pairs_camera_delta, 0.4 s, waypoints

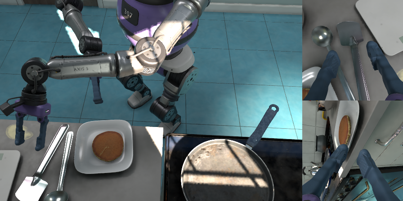R -191 -6 950, 18 96 -23, -6 24 97, 18. L -349 120 765, -18 96 22, -96 -22 15, 48. Camera 829, 0 -56 -83

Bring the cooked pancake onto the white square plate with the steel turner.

done
